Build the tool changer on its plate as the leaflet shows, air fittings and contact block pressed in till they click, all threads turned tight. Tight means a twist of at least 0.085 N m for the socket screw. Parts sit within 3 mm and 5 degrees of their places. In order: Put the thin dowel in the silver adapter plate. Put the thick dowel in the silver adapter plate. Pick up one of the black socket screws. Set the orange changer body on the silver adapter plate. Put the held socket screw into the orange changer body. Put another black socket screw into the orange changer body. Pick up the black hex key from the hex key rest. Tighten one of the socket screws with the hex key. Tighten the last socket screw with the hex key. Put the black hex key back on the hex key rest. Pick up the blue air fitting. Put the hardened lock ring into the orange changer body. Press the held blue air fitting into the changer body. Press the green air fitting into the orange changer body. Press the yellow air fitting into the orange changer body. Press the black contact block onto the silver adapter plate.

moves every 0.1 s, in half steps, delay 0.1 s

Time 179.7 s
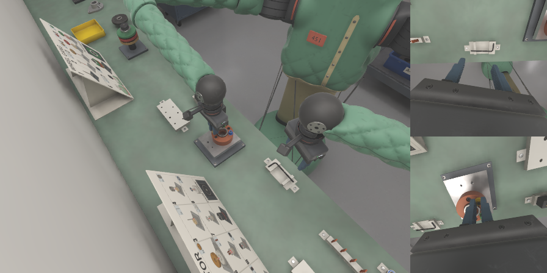C558 R496681366500600500442500581011e430597470 L555659325500600500464500593060e673627285

R503498500500500500500
hold
R501492504
R498474516
R494458534501500499500
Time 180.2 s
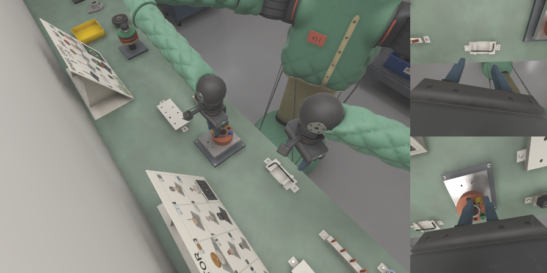C558 R496680366500600500442500581024e430597470 L555659325500600500464500593060e672627285

R485462565
R476478593500500500540e495520600
R473492607500500500540e497532615
R473496607500500500540e503540617
R473498607501500501523
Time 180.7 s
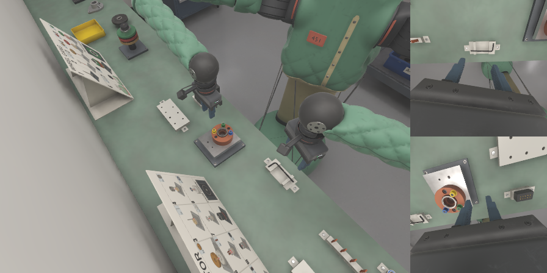C558 R490674388500600499441501581054e430603501 L555659325500600500464500593060e672627285

R475502603
R475510597
R478522592
R484536566
R491542539
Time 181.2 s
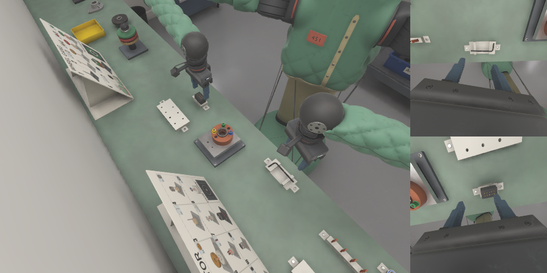C558 R483677411500600499441500581066e434617528 L555659325500600500464500593060e673627285

R498524516
R501506504
hold
hold
R503500503
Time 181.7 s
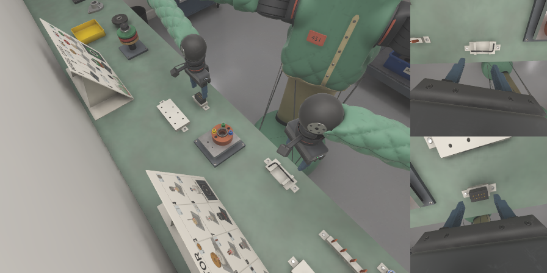C558 R481683417500600500441500581066e437622534 L555659325500600500464500593060e673627285

R503520503
R501540501
R501546501
R503542500
R503524500
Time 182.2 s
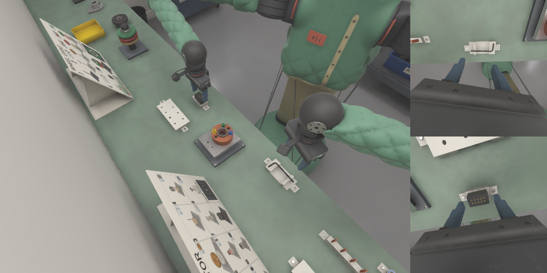C558 R481691417500600500441500581066e436623534 L555659325500600500464500593060e673627285

R503510500
hold
hold
R501496501500500500460
R501496501500500500460
R501496501500500500460
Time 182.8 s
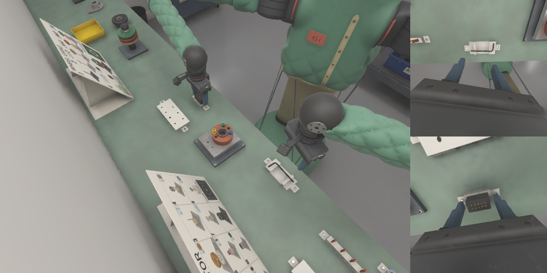C558 R481694417500600500441500581066e436624533 L555659325500600500464500593060e673627285

R504498501500500500460
R504498501500500500490
R503498500500500500490
R503496500500500500490
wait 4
R501474501
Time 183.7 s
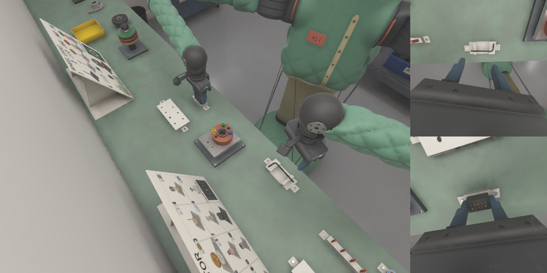C558 R481694417500600500441500581047e436624533 L555659325500600500464500593060e673627285

R503446500
R504420487e493472482
R507404470e485456459
R512412444e477436422
R517434420
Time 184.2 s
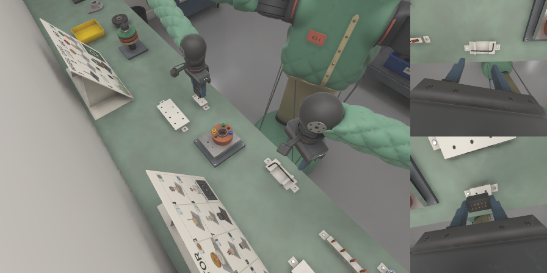C558 R482679414500600500441500581047e435619531 L555659325500600500464500593060e673627285

R518458398
R521482393
R523494391
R523496389e493450364
R521500390e500458366
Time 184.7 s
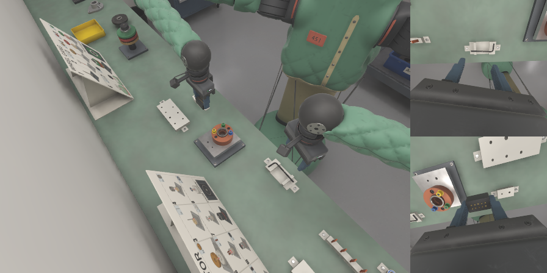C558 R486670388500600501441499581047e430601499 L555659325500600500464500593060e673627285

R521506396e504470376
R520522403e506484386
R517538417e507500398
R511554445e504516424
R507558470e501522449
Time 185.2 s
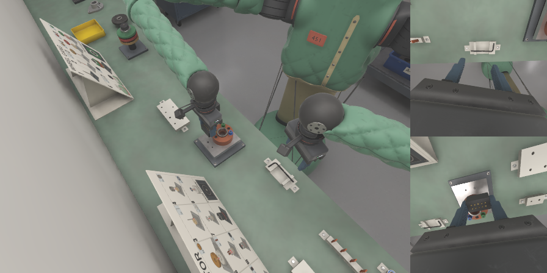C558 R491674360500600501442499581047e431594469 L555659325500600500464500593060e672627285

R502538490
hold
R503498503
hold
hold
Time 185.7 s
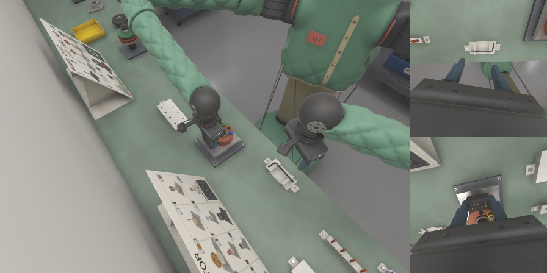C558 R492683356500600500441500581047e431596463 L555659325500600500464500593060e672627285

hold
hold
hold
R501496501
hold
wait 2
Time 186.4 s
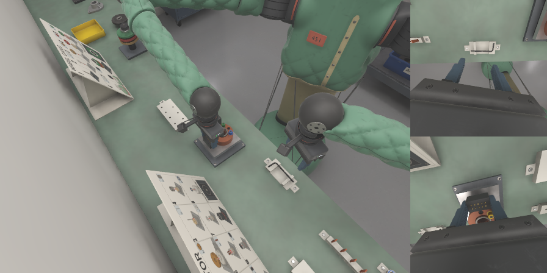C558 R491683356500600500441500581047e431597463 L555659325500600500464500593060e672627285

R503500500
R503504500
R503506500
R503506500
R504504501
R504504501
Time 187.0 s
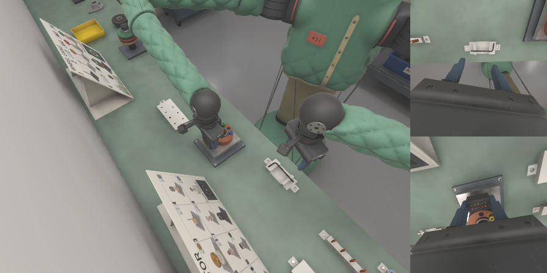C558 R491685356500600500441500581047e431597462 L555659325500600500464500593060e672627285

R503508500
R501508501
R501504501
hold
hold
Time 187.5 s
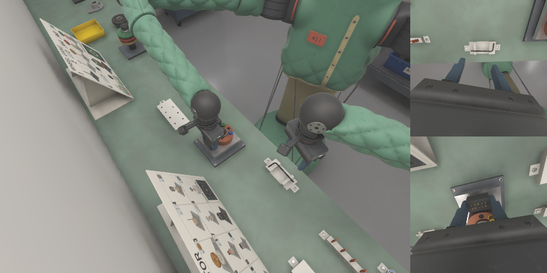C558 R492687356500600500441500581047e431598462 L555659325500600500464500593060e672627285

R503504500
R503508500
R503514500
R503518500
R503522500
R503524500
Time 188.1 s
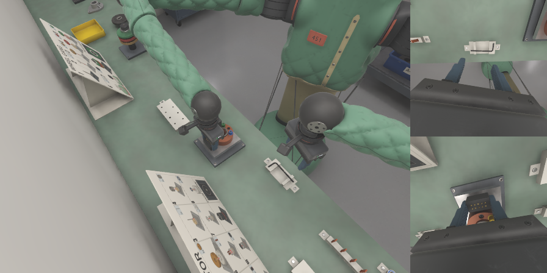C558 R492687356500600500441500581047e431599462 L555659325500600500464500593060e672627285

hold
hold
R501516501
R501506501
R503498500
R503492500e502492493
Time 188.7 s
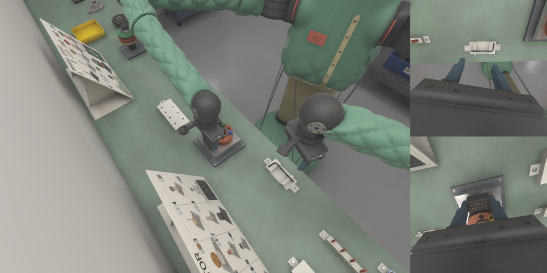C558 R492687356500600500441500581047e431599462 L555659325500600500464500593060e672627285

R503490500e503494489
hold
hold
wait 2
R504496501
hold
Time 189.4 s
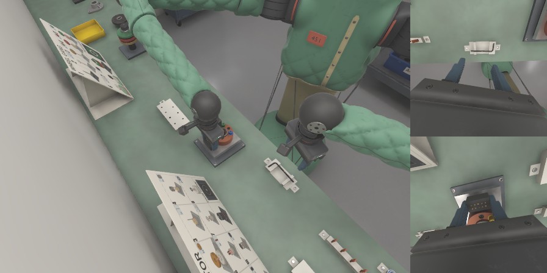C558 R492687356500600500441500581047e431598462 L555659325500600500464500593060e673627285

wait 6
R503496500500500500519
hold
hold
hold
R501494501
R501476501
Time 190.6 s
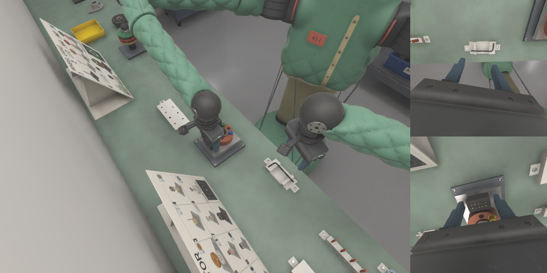C558 R492687356500600500441500581066e431598462 L555659325500600500464500593060e672627285

R503454503
R504436507
R507426513e504474513
R514420534e504472527
R521422555500500500514e501476544
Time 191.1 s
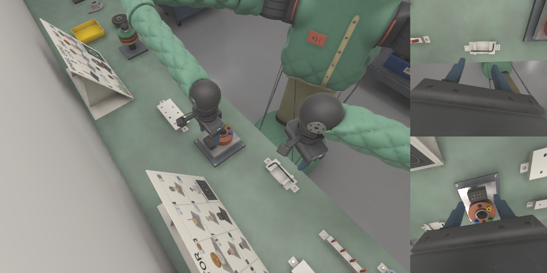C558 R492673358500600500441500581066e431592468 L555659325500600500464500593060e672627285

R526436575
R529454584
R527470580
R522480560
R514488531e501498513
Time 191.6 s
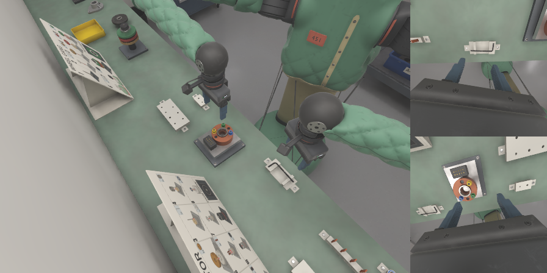C558 R498660377500600499441501581080e431591483 L555659325500600500464500593060e672627285

hold
hold
hold
hold
hold
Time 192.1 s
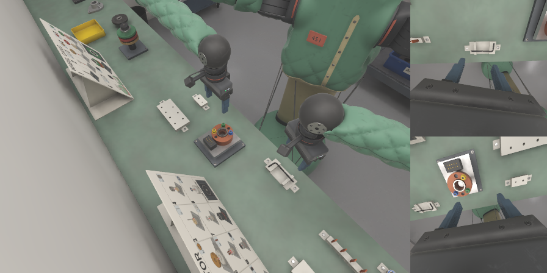C558 R499659380500600500441500581080e431591486 L555659325500600500464500593060e673627285

hold
hold
hold
hold
hold
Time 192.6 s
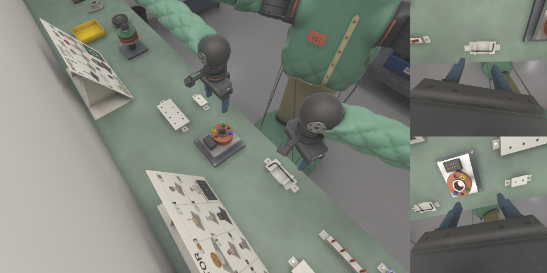C558 R499659380500600500441500581080e431591486 L555659325500600500464500593060e672627285

hold
hold
hold
hold
hold
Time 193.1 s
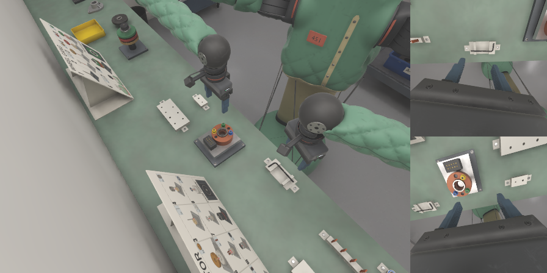C558 R499659380500600500441500581080e431591486 L555659325500600500464500593060e672627285

done
